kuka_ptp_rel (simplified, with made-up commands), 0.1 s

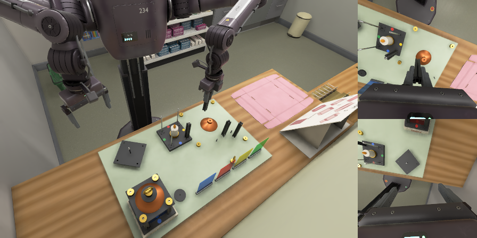R joints 146 51 -136 124 -74 27 129, 402 -247 322, 0 0 -100, 41 -91 0, 110. L joints 117 54 -120 122 -75 9 -1, 402 224 226, 0 1 -100, -39 92 1, 16. Torso joints 821. Base. Camera 880 -174 818, -55 30 -78, 41 91 6

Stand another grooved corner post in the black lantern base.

R: PTP_REL {A1 0.12, A2 -0.02, A3 0.06, A4 0.00, A5 -0.10, A6 0.14, A7 0.00}
L: PTP_REL {A1 1.06, A2 -2.91, A3 1.88, A4 2.00, A5 0.47, A6 1.49, A7 2.24}
L: GRIP(10.3)
SET_torso({t1 -0.9})
